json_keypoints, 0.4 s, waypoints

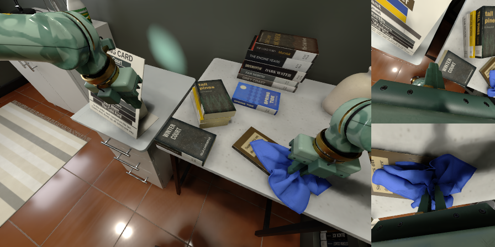R 422 -262 785, 0 1 -100, -29 -96 -1, 9. L 512 197 885, 29 -20 -93, -5 -98 19, 0. Base. Head 9 52. Camera 223 11 1190, 62 9 -78, 15 -99 0
{"right": {"points": [421.0, -262.6, 905.4, 425.8, -247.9, 785.5, 417.3, -275.9, 785.3]}, "left": {"points": [476.5, 220.6, 997.1, 511.2, 186.8, 886.8, 512.2, 206.4, 883.0]}, "base": [0.0, 0.0, 0.000], "head": [0.150, 0.900]}

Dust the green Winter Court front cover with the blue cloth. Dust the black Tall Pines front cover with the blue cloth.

{"right": {"points": [486.7, -255.4, 903.9, 490.7, -243.5, 784.0, 483.5, -267.1, 783.9]}, "left": {"points": [477.8, 220.6, 996.3, 512.3, 186.9, 885.9, 513.3, 206.5, 882.1]}}
